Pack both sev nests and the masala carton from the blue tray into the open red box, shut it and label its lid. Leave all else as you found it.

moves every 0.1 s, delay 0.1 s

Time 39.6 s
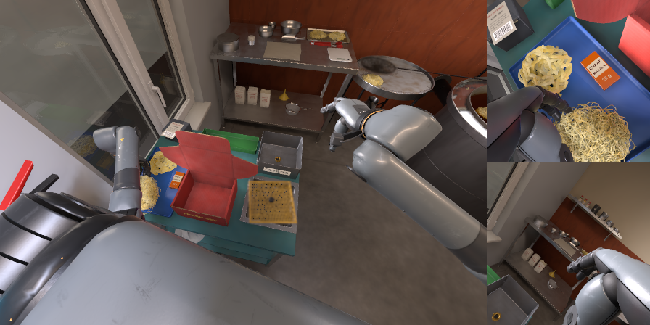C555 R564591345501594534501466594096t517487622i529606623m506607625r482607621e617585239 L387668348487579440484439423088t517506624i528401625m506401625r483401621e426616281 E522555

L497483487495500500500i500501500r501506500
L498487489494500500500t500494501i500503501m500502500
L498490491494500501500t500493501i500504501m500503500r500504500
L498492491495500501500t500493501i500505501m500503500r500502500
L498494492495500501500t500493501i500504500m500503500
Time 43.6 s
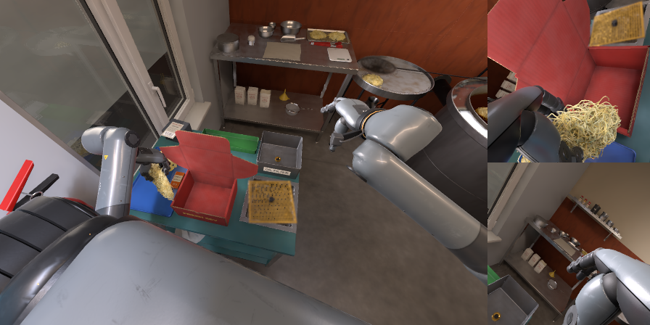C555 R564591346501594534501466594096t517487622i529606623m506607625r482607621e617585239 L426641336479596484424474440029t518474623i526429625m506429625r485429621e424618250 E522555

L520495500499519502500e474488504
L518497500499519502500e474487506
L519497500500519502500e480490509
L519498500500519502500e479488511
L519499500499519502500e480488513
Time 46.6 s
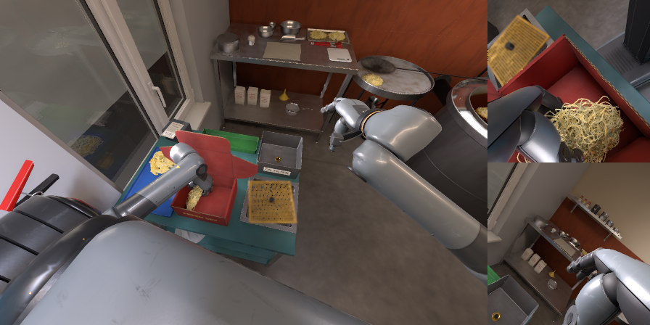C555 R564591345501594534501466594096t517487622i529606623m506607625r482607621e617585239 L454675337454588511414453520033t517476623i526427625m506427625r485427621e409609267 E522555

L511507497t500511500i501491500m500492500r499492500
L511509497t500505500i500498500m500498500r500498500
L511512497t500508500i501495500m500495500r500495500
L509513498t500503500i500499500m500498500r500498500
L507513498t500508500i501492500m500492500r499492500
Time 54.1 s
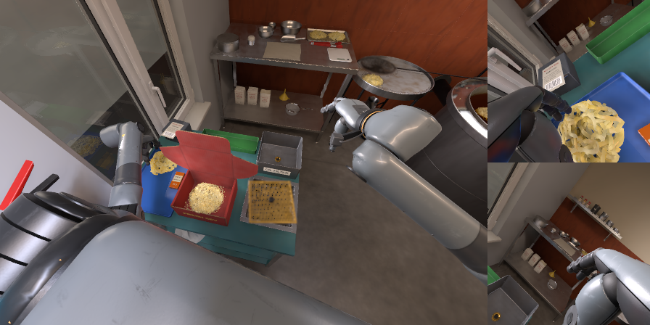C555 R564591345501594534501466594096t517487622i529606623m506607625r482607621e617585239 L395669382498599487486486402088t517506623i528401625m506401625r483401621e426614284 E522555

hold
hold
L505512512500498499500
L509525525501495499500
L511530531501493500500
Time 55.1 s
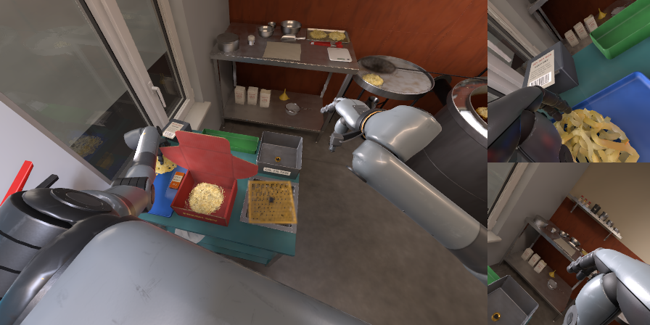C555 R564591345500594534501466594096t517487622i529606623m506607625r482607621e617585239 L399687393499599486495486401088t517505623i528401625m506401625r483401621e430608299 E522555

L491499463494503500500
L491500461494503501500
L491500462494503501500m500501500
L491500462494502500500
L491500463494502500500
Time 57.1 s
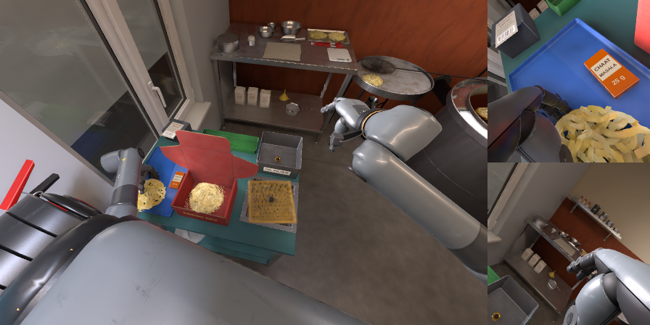C555 R564591346501594534501466594096t517487622i529606623m506607625r482607621e617585239 L389690354493593465482464409087t517505623i528402625m506402624r483401621e424617273 E522555

L503501493
L505500486
L503500487
L501499494498500500500
L500498500492500501500i500501500
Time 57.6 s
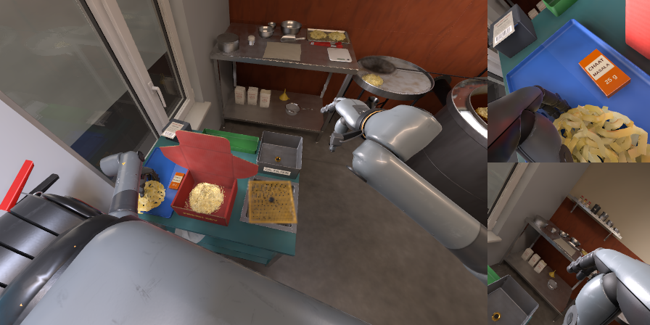C555 R564591346501594534501466594096t517487622i529606623m506607625r482607621e617585239 L391690350493593464482463409088t517505623i528400625m506401624r483401621e425618269 E522555

L501495505487500503500
L501492505487500503500
L500489504491500502500i500502500
L500485501495500501500
L501484499497500500500
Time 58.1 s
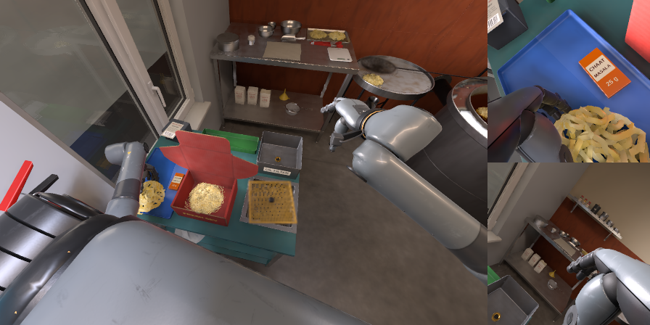C555 R564591345501594534501466594096t517487622i529606623m506607625r482607621e617585238 L391685351490585448484447417088t517505623i528401624m506401624r483401621e424615276 E522555

L500482497498500500500
L499480497497500501500
L498479495496500501500
L498478494496500501500i500502501
L498478491495500500500
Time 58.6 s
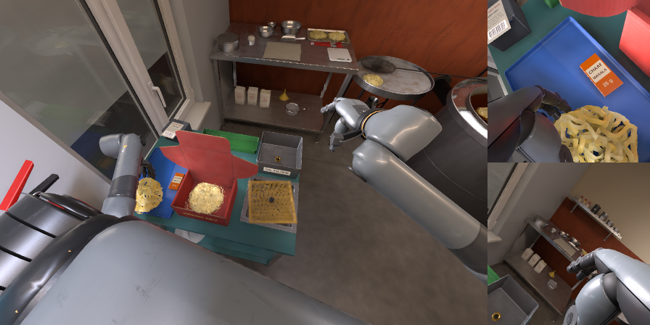C555 R564591345501594534501466594096t517487622i529606623m506607625r482607621e617585239 L391674349488582443484442420088t517505623i528401624m506401624r483401621e422615275 E522555

L498477489495500500500
L497478487495500501500i500503501
L497480486495500501500t500497500i500501500m500503500r500502500e499500496
L497484487495500501500i500502500m500501500r501506500
L498487489495500501500t500493501i500504500m500502500
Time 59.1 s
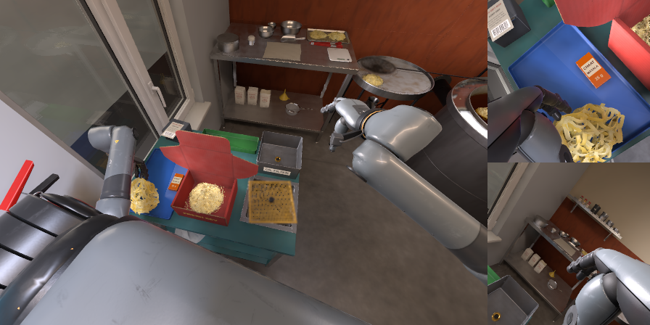C555 R564591345501594534501466594096t517487622i529606623m506607625r482607621e617585239 L389663342487576437485435425085t517503624i528401625m506402624r483403621e420615273 E522555

L498489491495500501500t500492501i500506501m500503500r500505500
L499492492495500500500t500492501i500506501r500503500
L499493493495500500500t500493501i500505501m500503501r500503500
L498494493495500501500t500495500i500504500m500503500r500503500
L499496495496500501500t500494500i500504500m500503500
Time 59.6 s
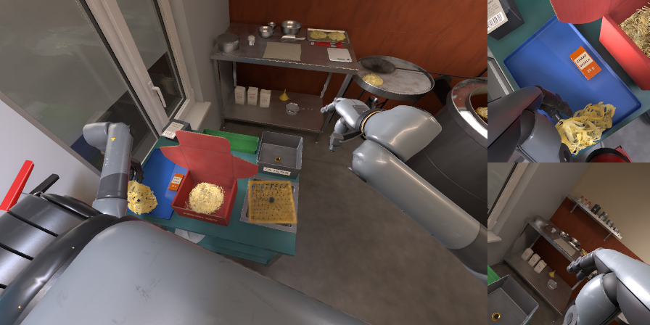C555 R564591345501594534501466594096t517487622i529606623m506607625r482607621e617585239 L388658338486571430486429431069t517493625i528408626m506406625r483409621e419614273 E522555

L499498496496500501500t500498500i500502500
L499499497t500494499i500505500m500504500r500503500
L499499497498500500500t500497499i500503500m500503500
L500500498498500500500t500495499i500504500m500503500
L500502500t500501500i501500500m500501500
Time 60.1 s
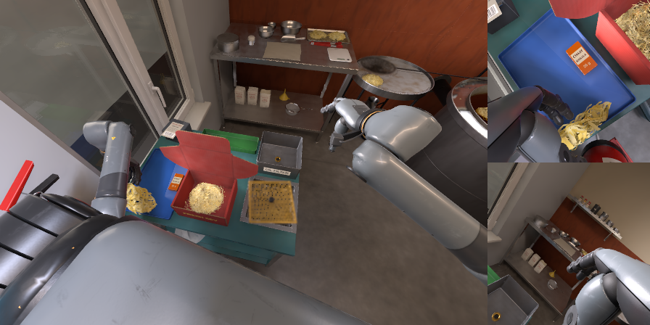C555 R564591345501594534501466594096t517487622i529606623m506607625r482607621e617585239 L388657336486567427487426434058t517486624i527414625m506411625r484413621e418614274 E522555

L500507501t500493499i500506499m500506499r500506500
L500511501t500495499m500506499r501507500
L500516498503500500500t500491499i500506500m500507500r501507500
L499520495508500499500t501491499i500506500m500508500r500505500
L498520494511500498500t501491499i499507499m500507500
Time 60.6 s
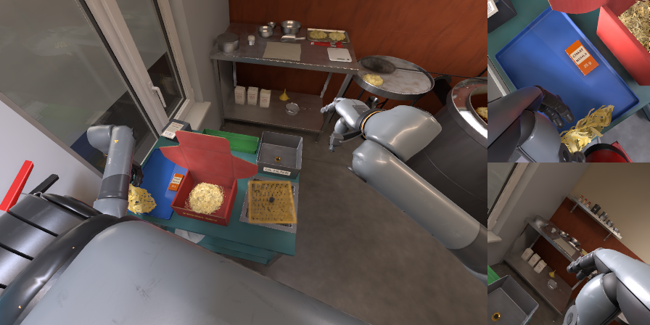C555 R564591345500594534501466594096t517487622i529606623m506607625r482607621e617585239 L388664336486571431486429430040t517478623i526422625m506419624r485421621e420615271 E522555

L498520493512500498500t500495499i500505499m500506500r501507500
L499520493514500497500t500495499i500505499m500506500r501508500
L500518494514500497500t500494499i500505500m500505500r501507500
L499513497508500499500
L499506501t501491499i500505500m500503500r500503499
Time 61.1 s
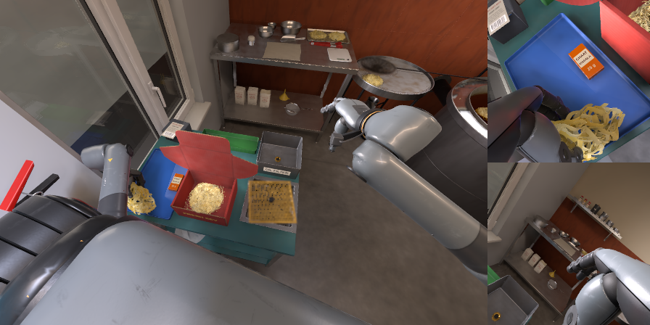C555 R564591346500594534501466594096t517487622i529606623m506607625r482607621e616585239 L388673334489585448484447417030t517474622i526428624m506427624r485429622e423618261 E522555

L500503502i500506499
L500502502t501490498m500503499
Li500506499m500503499
L500501500r500501500
hold
L500501500
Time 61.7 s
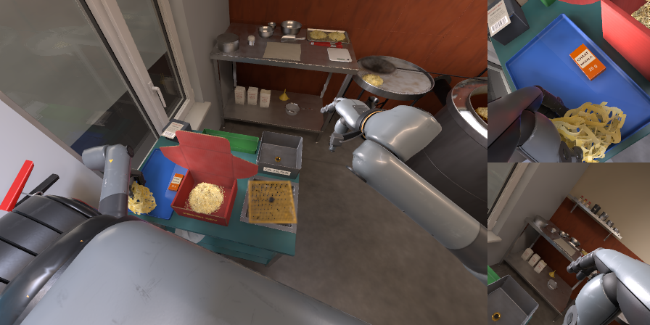C555 R564591346500594534501466594096t517487622i529606623m506607625r482607621e617585239 L388674335489585448484447417029t517474623i526428624m506428624r485429621e423618261 E522555

L502499501501501499500
L513485503507505498500
L525470506513508497500
L533461505515510496500
L535461503514511496500e507502479
L532468502509514496500e494497482
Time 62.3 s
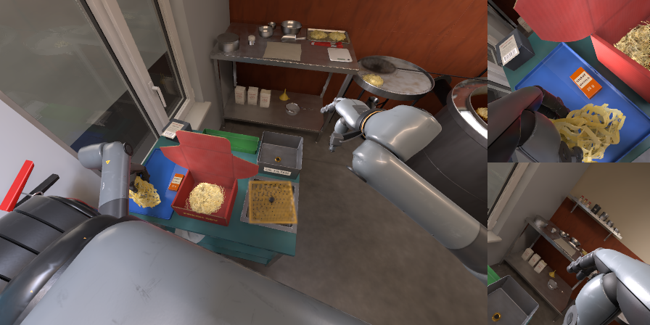C555 R564591345501594534501466594096t517487622i529606623m506607625r482607621e617585239 L399661338488593466470464412029t517474623i526428624m506428624r485429621e427619252 E522555

L528476501504517497500
L526480499501519498500
L527480498501519498500
L530480497501519498500
L531480496501519499500
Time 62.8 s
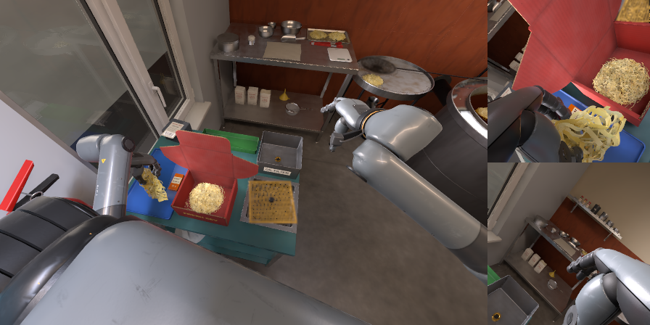C555 R564591345501594534501466594096t517487622i529606623m506607625r482607621e617585239 L415648338483596478442472424029t517474623i526428624m506428624r485429621e424618248 E522555

L531483497501519499500t502489498i499507499
L530487498500519499500
L525491499500519500500
L520494500499519502500e486494507
L518497500499519502500e479490507
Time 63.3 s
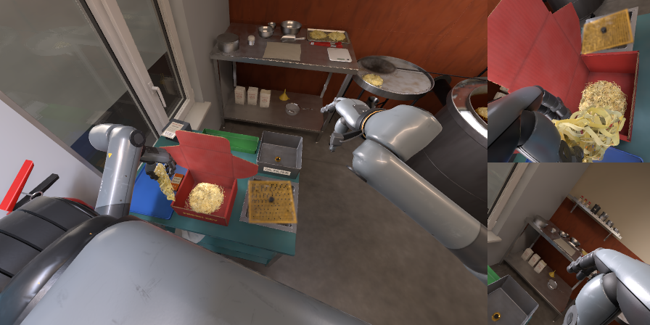C555 R564591345501594534501466594096t517487622i529606623m506607625r482607621e617585239 L430641337476596487418473449029t518474623i526428625m506428624r485429621e420616251 E522555

L518498500499519502500e475487508
L519499500499519502500e476486510
L519499500500518502500e483490512
L519500500500518502500e491495513
L520500501499519503500e488492516
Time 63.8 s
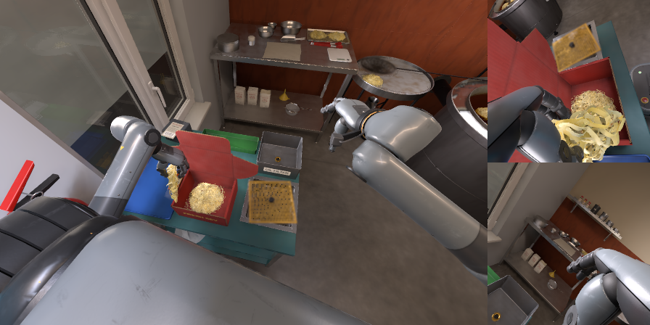C555 R564591345501594534501466594096t517487622i529606623m506607625r482607621e617585239 L439641337468595495407468481029t518474623i526428625m506428624r485429621e410611257 E522555

L520500501499519503500e484487518
L519501500500519502500e488490518
L518501499500519502500
L517500500499517502500e494493519
L511499500499510501500e495492513
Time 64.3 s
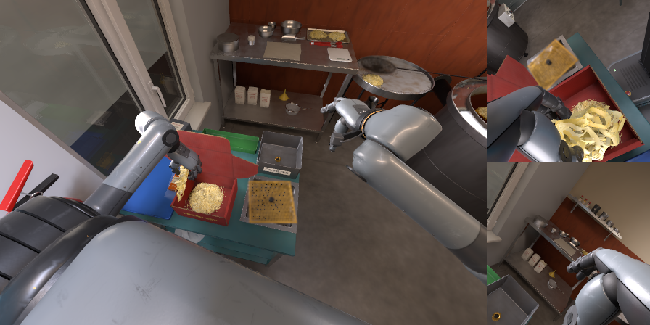C555 R564591345501594534501466594096t517487622i529606623m506607625r482607621e617585239 L449641337464593507408463515029t518474623i526428625m506428624r485429621e404605267 E522555

hold
L501500500
L500500500500500500500
hold
L500503500
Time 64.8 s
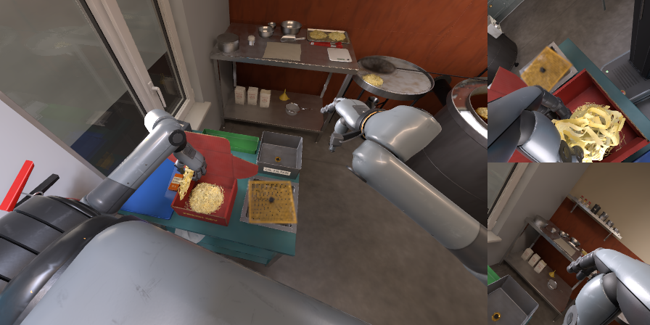C555 R564591345501594534501466594096t517487622i529606623m506607625r482607621e617585239 L451641338463593508410463520029t518474623i526428625m506428624r485429621e404605268 E522555

L500522500501500503500
L499541500502500506500
L499549500502500507500
L499548500501500506500
L498538500
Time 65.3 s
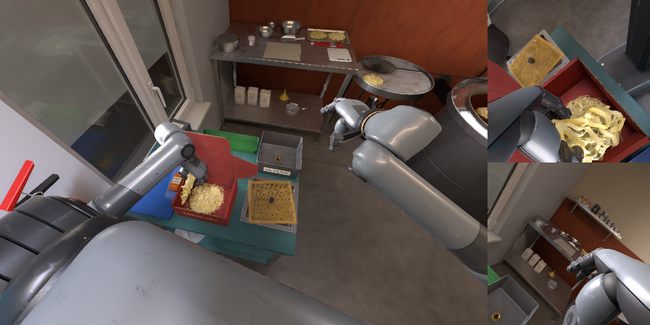C555 R564591345501594534501466594096t517487622i529606623m506607625r482607621e617585239 L451658338456589509413455519029t518474623i526428625m506428624r485429621e405606268 E522555

L497525500501501501500t500492498i500506499m500502500
L499513500t500497500i500502500m500501500r500501500
L501506499t500501500i500499500m500499500r500499500
L505502499t501501500i500498500m500499500r500499500
L508502499t501499500i500500499m500500499
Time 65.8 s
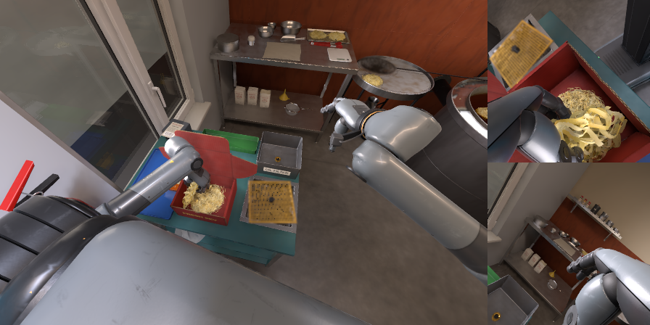C555 R564591346500594534501466594096t517487622i529606623m506607625r482607621e617585239 L450668338454588510414453520031t518475623i526427625m506427624r485428621e406607268 E522555

L510503498t501500500i500499500m500500499
L511505498t500502500i500498500m500497500r500497500
L511507497t499512500i501491501m500490501r499491500
L511509497t499507500i500497500m500496501r500497500e508507499
L510512497t499509500i501494500m500494500r499494499
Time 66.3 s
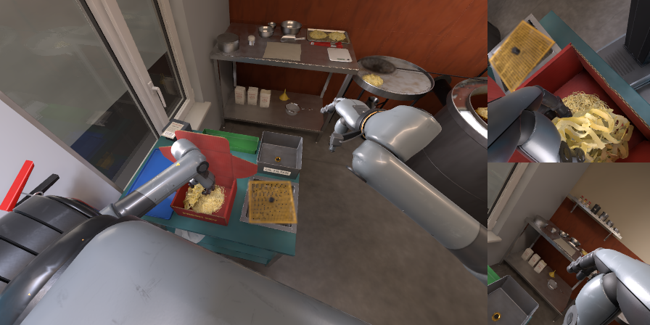C555 R564591345501594534501466594096t517487622i529606623m506607625r482607621e617585239 L456671336454588510414453520044t518481624i526421625m506421625r485422622e409609268 E522555

L509513498t499503500i500499500m500498500r500498499
L508513498t499508500i501493500m500493500r499493500
L506513499t500503500i500498500m500498500r500498500
L504513498t500507500i501493500m500493500r499494500
L503512499t500503500i500497500m500497500r500497500
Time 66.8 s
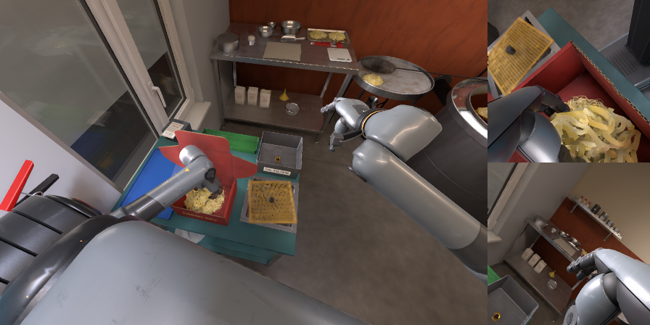C555 R564591345501594534501466594096t517487622i529606623m506607625r482607621e617585239 L460678336454588510414453520058t517489624i527415625m506415625r484417621e412611268 E522555

L503509499t500509500i501493500m500492500r499492500
Lt500505500i500498500m500497500r500497500
L501501500500500499500t500508500i501493500m500493500r499493500
L501500500500500498500t500503500i500496500m500497500r500496500
L504499499499500497500t500507500i501492500m500492500r499491500
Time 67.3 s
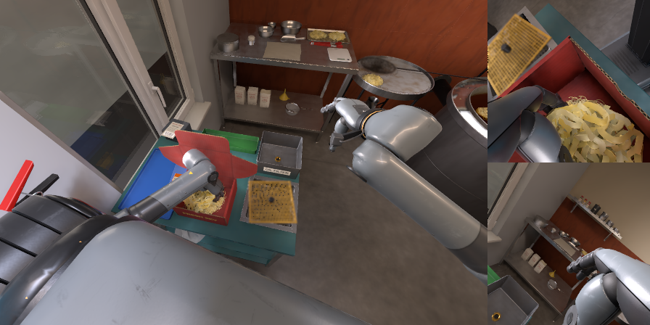C555 R564591345501594534501466594096t517487622i529606623m506607625r482607621e617585239 L461681335455589510414454520076t517499624i528407625m506407625r483408621e413612268 E522555

L507499498499500496500m500495500
L510500498499500495500
L511499497499500494500t500502500
L505484499498500491500i500501500
L497470500497500487500
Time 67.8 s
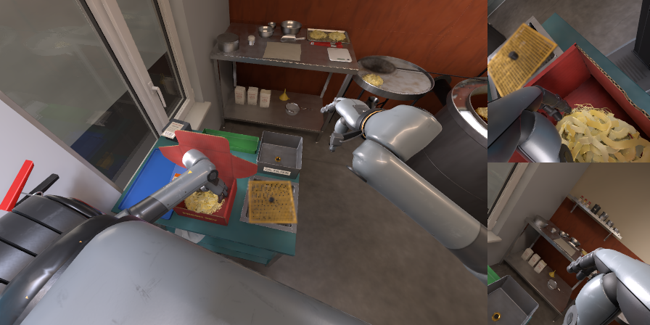C555 R564591345501594534501466594096t517487622i529606623m506607625r482607621e617585239 L466680334464593508410463521088t517505624i528400625m506401625r483401621e413612267 E522555

L486479498496500483500
L478496495496500482500
L475504494496500482500e493496483
L476505495496500482500
L477506495495500482500
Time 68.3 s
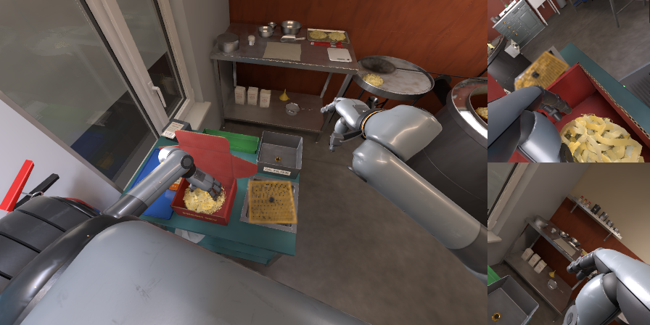C555 R564591345501594534501466594096t517487622i529606623m506607625r482607621e617585239 L458674332494600502403494523088t516506624i528401625m506401625r483401621e408609259 E522555

L478506495496500483500
L484509496498499490500
L493512498499499497500
L504509501
L511503503
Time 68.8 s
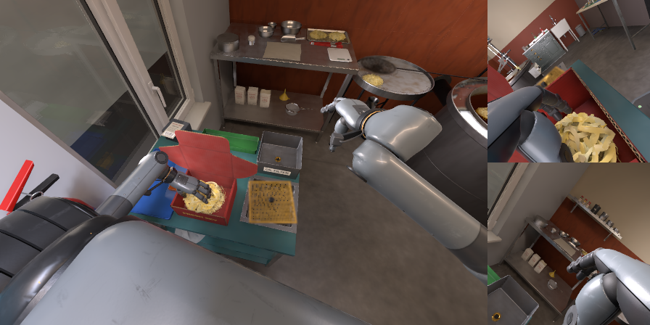C555 R564591345501594534501466594096t517487622i529606623m506607625r482607621e617585239 L451679330514599497403514522088t516506624i528401625m506401625r483401621e408609259 E522555

L514500504
L514500504t500499500
L509500503
hold
hold
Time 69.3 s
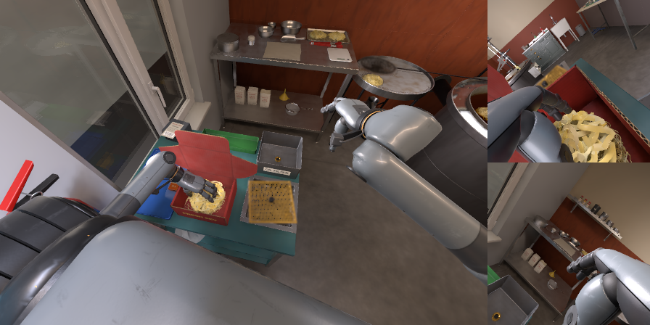C555 R564591345501594534501466594096t517487622i529606623m506607625r482607621e617585239 L457679332513599497403514522088t517506624i528401625m506401625r483401621e409610260 E522555

hold
hold
hold
L500499499
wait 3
L500478504t500506499i501494499m500494500r499494500
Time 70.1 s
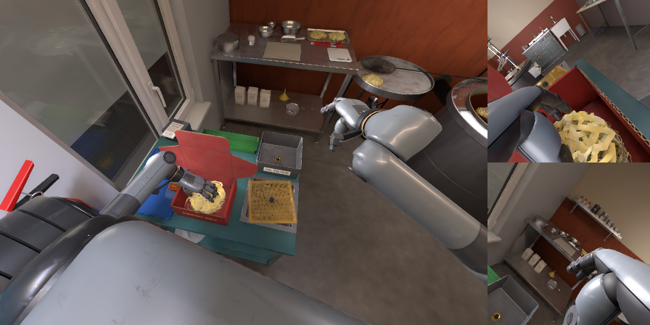C555 R564591345501594534501466594096t517487622i529606623m506607625r482607621e617585239 L457679332513599497403514522088t517505624i528401625m506401625r483401621e409610260 E522555

L499458508t500507498i501493498m500492499r499493500
L491454509500495500500m500493500r499493500
L481462508499489501500m500497500r500497500
L470473506499481503500
L462484504499473504500
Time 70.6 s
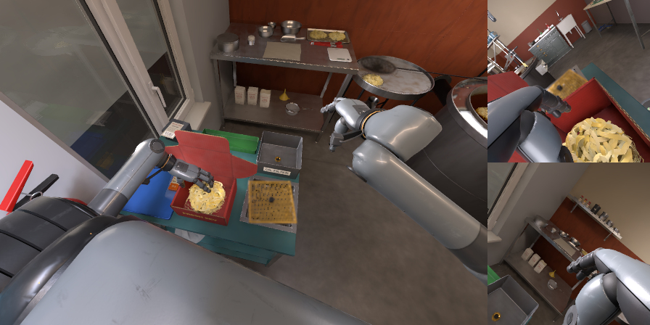C555 R564591345500594534501466594096t517487622i529606623m506607625r482607621e617585239 L451660336512599498401512510096t517512622i529398625m506393625r482393621e403605256 E522555

L457490503499470505500e499496469
L456492503498470505500
L458495504499470505500
L462499504499470505500
L468505504499470504500
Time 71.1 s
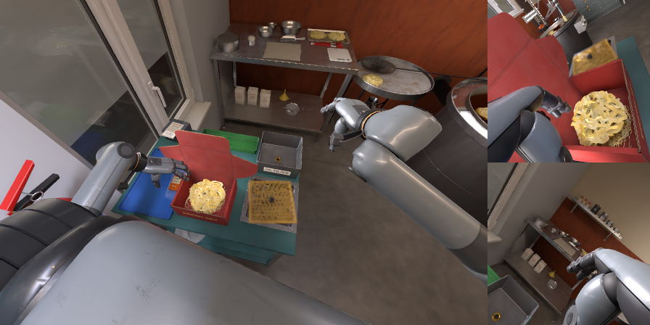C555 R564591346500594534501466594096t517487622i529606623m506607625r482607621e617585239 L429656338503600501410503456096t517512622i529398625m506393625r482393621e404604242 E522555

L475510504499469503500
L483516505500469501500
L489521505500470501500
L494525505500470501500e535519490
L497528506500470501500
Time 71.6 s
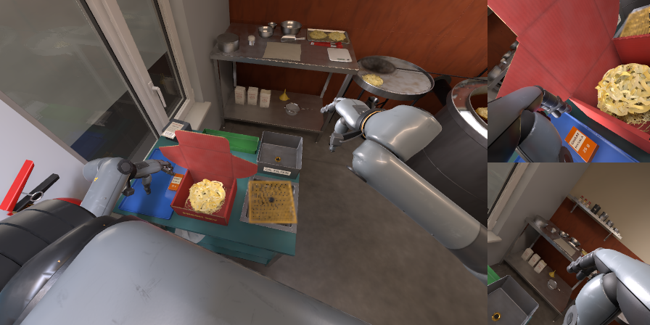C555 R564591345501594534501466594096t517487622i529606623m506607625r482607621e617585239 L418663341500600499449500414096t517512622i529398625m506393625r482393621e416610234 E522555

L500531509500475500500
L502535514501482500500e518512509
L504540520501491501500e507509519
L505541523
L504526516
